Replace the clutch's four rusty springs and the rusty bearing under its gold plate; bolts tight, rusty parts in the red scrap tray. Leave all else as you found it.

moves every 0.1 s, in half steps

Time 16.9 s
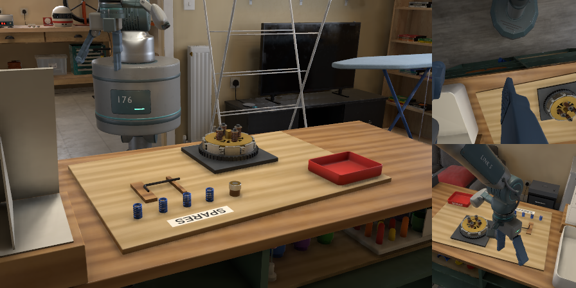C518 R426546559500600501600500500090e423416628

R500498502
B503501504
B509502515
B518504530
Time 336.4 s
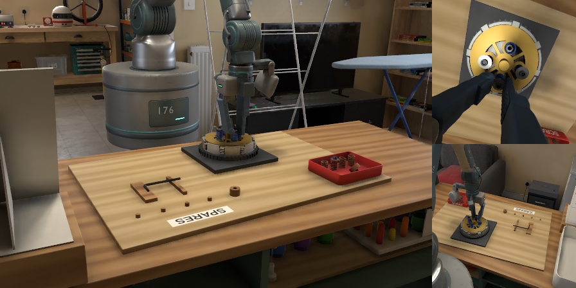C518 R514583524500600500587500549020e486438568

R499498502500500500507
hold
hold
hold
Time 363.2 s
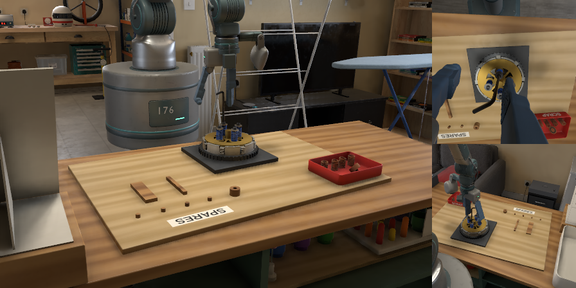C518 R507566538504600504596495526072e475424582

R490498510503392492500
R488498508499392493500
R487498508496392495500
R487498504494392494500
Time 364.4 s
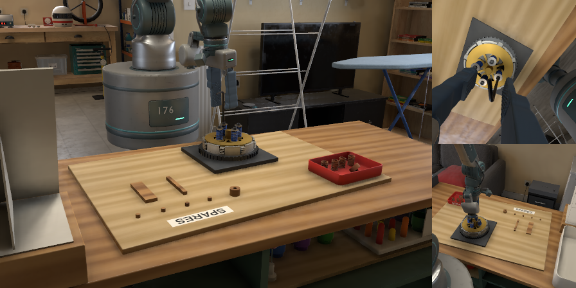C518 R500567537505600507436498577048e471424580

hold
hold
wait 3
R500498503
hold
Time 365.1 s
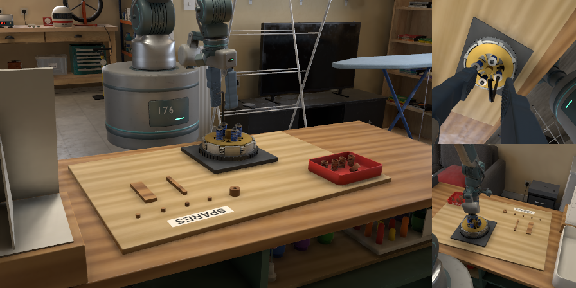C518 R500567537505600507436498577048e471424580

hold
hold
R503496497500488500500
R506496492500474500500
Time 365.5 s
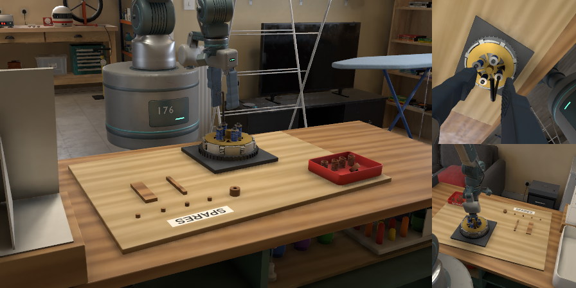C518 R501566536504600507431498573048e471424580

R507496490501470499500
R506496492501474499500
R503496495500484500500
hold
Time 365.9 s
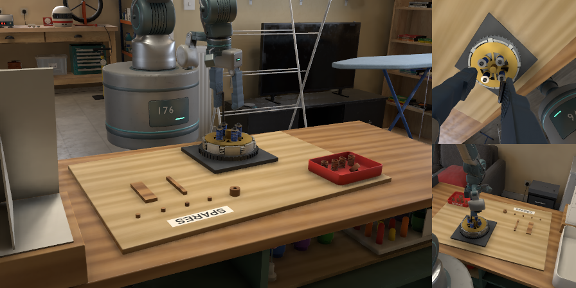C518 R502566534503600508420498561048e472425579

hold
R498498501499500498460
R498498501499500498460
R498498501500500500460
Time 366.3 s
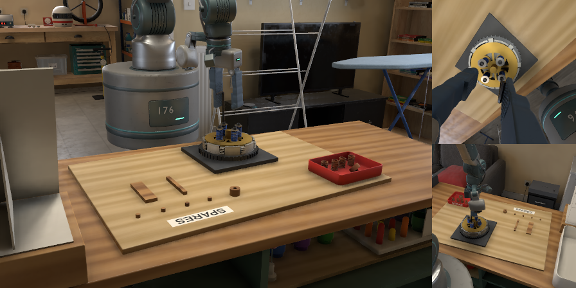C518 R502566534504600508420498561038e472425579

R500498503500500500460
R500498503500500500473
hold
hold
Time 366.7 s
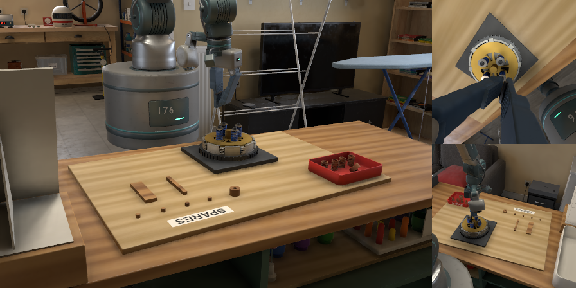C518 R502566534504600508420498561004e472425579

hold
hold
hold
R499498506492500506500
R502498509484500509500
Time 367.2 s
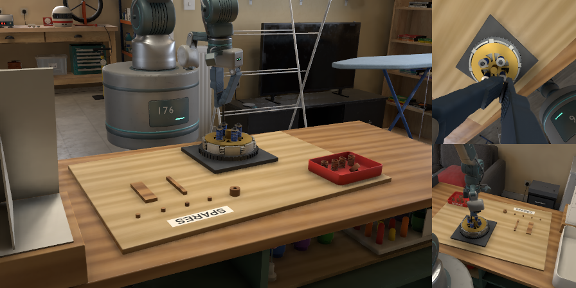C518 R502566534502600503421499561004e473424580

R502498509488500507500
hold
hold
R496498505502526499500
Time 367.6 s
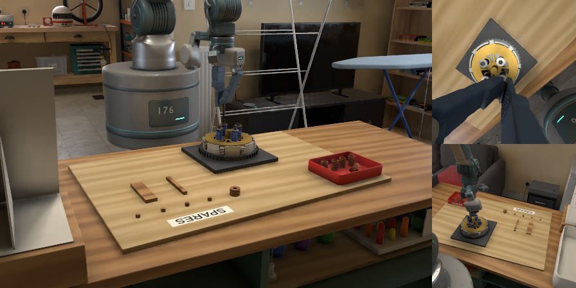C518 R503566535500600500422500563003e474423582

R495498506500554500500
R495498510500580500500
R495500512501598498500
R497500512503606499500
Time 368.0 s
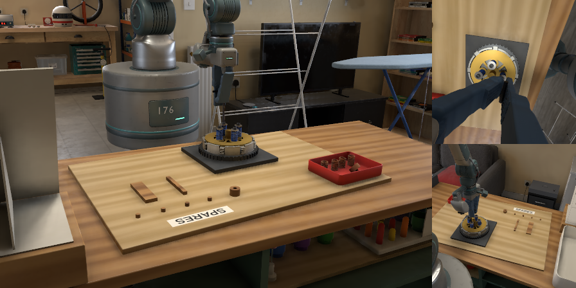C518 R502566537500600499475501597003e473423583

R500500513503606499500
R502498512502606498500
R503498512502606498500
R504498509501606498500
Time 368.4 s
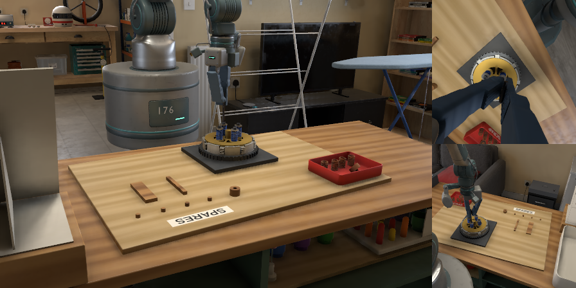C518 R503566538499600499553501585003e474422584

R506498508501606497500
R508498507502608499500
R509498505501608498500
R508498502499606497500
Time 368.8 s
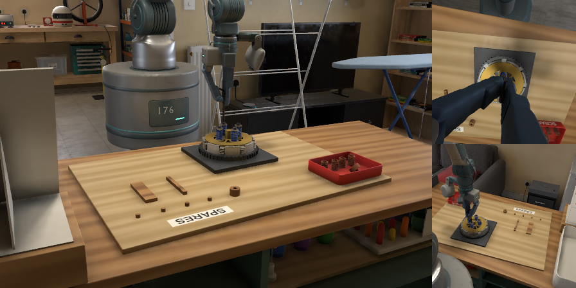C518 R504566539499600500598501520003e475423584

R508498500499606497500
R508498499500606498500
R508498497500606498500
R505498496499606498500
